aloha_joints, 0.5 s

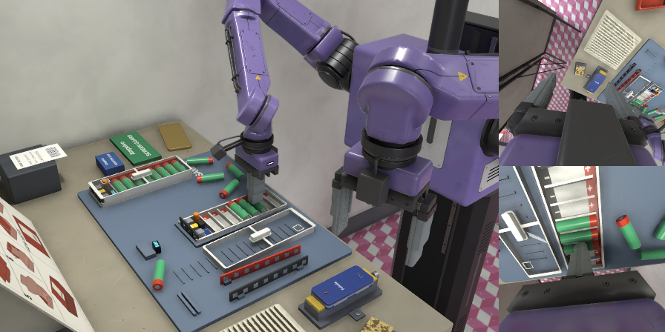R joints 144 39 31 132 95 63 49, 374 -182 841, 1 0 -100, -4 -100 0, 0. L joints 145 38 47 85 -14 -112 83, 519 256 1068, 0 0 -100, 27 -96 0, 94. Torso joints 647. Base. Camera 990 601 1505, -52 -68 -51, -80 61 0
[2.526, 0.671, 0.817, 1.489, -0.238, -1.953, 1.457, 1.00, 2.512, 0.689, 0.549, 2.300, 1.658, 1.096, 0.859, 0.00, 0.647, 0.000, 0.000, 0.000]

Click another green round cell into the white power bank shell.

[2.531, 0.669, 0.817, 1.485, -0.231, -1.960, 1.460, 1.00, 2.528, 0.698, 0.558, 2.291, 1.682, 1.124, 0.824, 0.00, 0.645, 0.000, 0.000, 0.000]
